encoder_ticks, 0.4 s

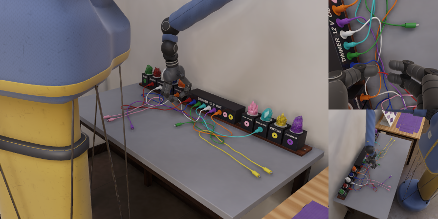R joints 86 31 -125 109 -62 -26 31, 654 -209 92, 15 -16 -98, -70 67 -22, 18, tips 0 -21 159, 15 20 160, -15 20 160. Torso joints 917. Base. Camera -837 -649 723, 86 30 -41, 33 -94 2
3029,2404,622,3289,1337,1758,2395,18,0,-21,159,15,20,160,-15,20,160,917,0,0,2048

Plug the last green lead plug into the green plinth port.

3051,2469,575,3345,1460,1765,1934,19,0,-21,159,15,20,160,-15,20,160,918,0,0,2048
